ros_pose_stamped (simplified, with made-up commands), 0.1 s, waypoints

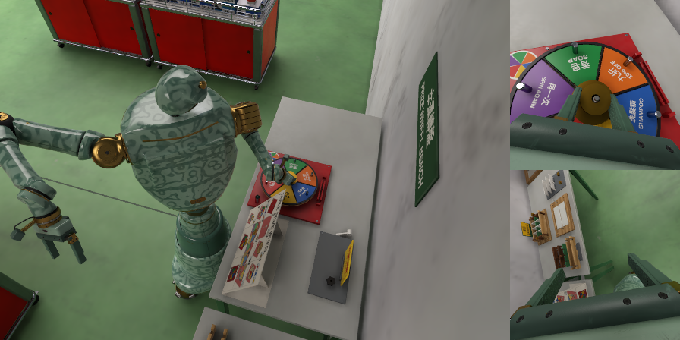R 321 -421 505, 54 2 -84, -57 -73 -38, 110. L 22 475 81, -25 60 -76, 92 39 0, 46. Base. Camera 881 -64 1501, -54 22 -81, 35 94 2
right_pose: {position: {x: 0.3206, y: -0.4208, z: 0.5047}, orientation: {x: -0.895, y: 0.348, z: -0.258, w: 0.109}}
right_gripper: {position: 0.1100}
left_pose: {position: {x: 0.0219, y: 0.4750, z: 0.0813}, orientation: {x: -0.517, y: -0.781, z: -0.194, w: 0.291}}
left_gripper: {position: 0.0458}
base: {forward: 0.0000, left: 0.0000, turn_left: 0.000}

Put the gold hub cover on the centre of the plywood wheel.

right_pose: {position: {x: 0.3202, y: -0.4206, z: 0.5038}, orientation: {x: -0.895, y: 0.348, z: -0.258, w: 0.110}}
left_pose: {position: {x: 0.0220, y: 0.4749, z: 0.0730}, orientation: {x: -0.521, y: -0.779, z: -0.193, w: 0.290}}
left_gripper: {position: 0.0338}
base: {forward: -0.0001, left: -0.0005, turn_left: 0.000}
